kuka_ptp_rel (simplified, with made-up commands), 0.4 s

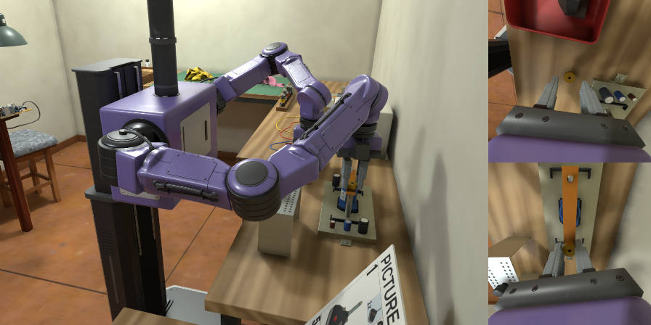R joints 86 13 115 77 -40 -147 -161, 536 -30 931, 0 0 -100, 98 20 0, 24. L joints 127 47 62 121 83 93 128, 415 150 875, 0 0 -100, 100 1 0, 43. Torso joints 607. Base. Camera 492 -858 1329, -24 88 -41, 96 27 1

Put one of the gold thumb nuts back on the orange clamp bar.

R: PTP_REL {A1 8.33, A2 2.64, A3 -11.39, A4 0.21, A5 0.54, A6 13.44, A7 41.92}
R: GRIP(0.0)
L: PTP_REL {A1 0.13, A2 0.02, A3 0.04, A4 -0.03, A5 0.09, A6 0.14, A7 -0.12}
SET_torso({t1 -1.1})
